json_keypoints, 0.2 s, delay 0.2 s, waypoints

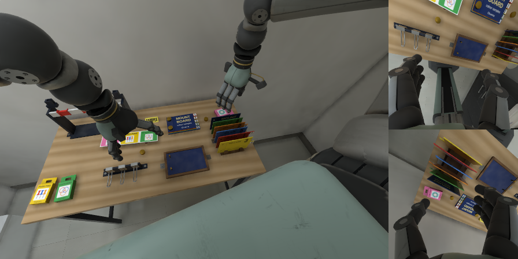R 463 -325 246, -3 2 -100, -41 91 3, 90, tips 0 -58 145, 23 50 146, 0 50 146, -23 50 146. L 397 47 261, 1 -16 -99, 3 -99 16, 120, tips 0 69 146, 23 -68 147, 0 -68 147, -23 -68 147. Base. Head -22 55. Camera 122 -28 655, 53 -21 -82, -37 -93 0
{"right": {"points": [466.1, -327.1, 365.6, 485.6, -374.9, 244.1, 440.3, -274.7, 247.2], "thumb": [0.0, -57.9, 145.2], "index": [23.0, 49.8, 146.3], "middle": [0.0, 49.8, 146.3], "ring": [-23.0, 49.8, 146.3]}, "left": {"points": [395.4, 66.1, 379.4, 399.4, -21.8, 272.1, 394.6, 115.9, 249.9], "thumb": [0.0, 68.8, 146.4], "index": [23.0, -68.5, 147.3], "middle": [0.0, -68.5, 147.3], "ring": [-23.0, -68.5, 147.3]}, "base": [0.0, 0.0, 0.000], "head": [-0.380, 0.961]}

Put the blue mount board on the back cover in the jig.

{"right": {"points": [450.0, -340.6, 348.3, 471.3, -368.2, 226.7, 419.6, -307.4, 230.1], "thumb": [0.0, -43.6, 144.8], "index": [23.0, 31.6, 146.4], "middle": [0.0, 31.6, 146.4], "ring": [-23.0, 31.6, 146.4]}, "left": {"points": [395.3, 22.9, 368.4, 401.9, -72.4, 267.5, 394.9, 63.9, 235.6], "thumb": [0.0, 70.8, 145.4], "index": [23.0, -69.1, 147.5], "middle": [0.0, -69.1, 147.5], "ring": [-23.0, -69.1, 147.5]}, "base": [-0.5, 0.0, 0.000]}
